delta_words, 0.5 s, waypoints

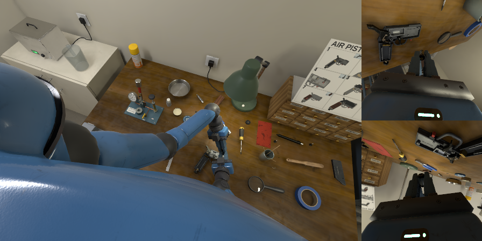R 226 862 241, 27 53 81, -91 42 2, 16. L 219 844 267, 32 74 -59, 79 -55 -26, 15. Base. Head 22 63. Camera 962, 0 89 46, 100 0 0

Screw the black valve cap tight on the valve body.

R up 1 tipaway 0 close 16 L up 1 away 1 tipnear 1 ccw 2 tipleft 2 open 15 B500500500 E500500
